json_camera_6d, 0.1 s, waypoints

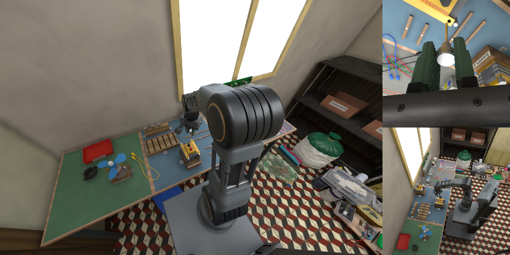R 0 16 677, 0 66 75, -91 -31 27, 20. Base. Camera 763, 0 -67 -75
{"arm": {"position": [0.000, 0.016, 0.677], "rotation": [-0.412, 0.680, -0.606, -0.911, -0.309, 0.273], "gripper": 0.020}, "base": [0.000, 0.000, 0.000]}

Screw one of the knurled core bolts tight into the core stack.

{"arm": {"position": [0.030, 0.060, 0.674], "rotation": [-0.045, 0.743, -0.668, -0.999, -0.037, 0.027], "gripper": 0.017}, "base": [0.000, 0.000, 0.000]}
